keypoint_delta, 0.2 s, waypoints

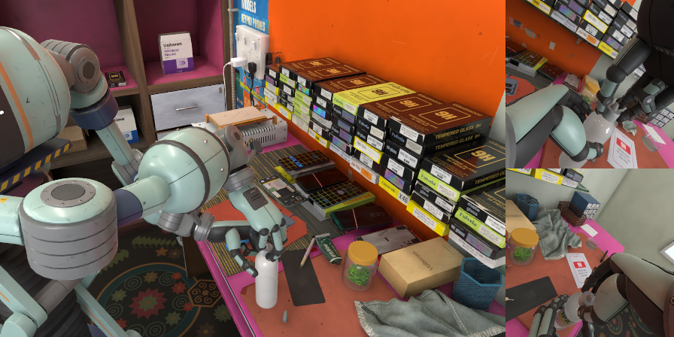R 25 514 523, 2 100 0, 65 -2 -76, 21, tips 17 27 124, 25 62 126, 6 64 125, -10 43 56. L 21 568 530, 55 41 -73, -80 0 -60, 39, tips 16 -19 124, 24 -74 125, 6 -73 125, -10 -43 56. Camera 671, 0 53 85, 100 0 0

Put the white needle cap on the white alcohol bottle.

R501502501482500490511501512t499496500i499503499m500504500r500500500 L500502499512499508489500490t500475494i499512498m499512496r500500500
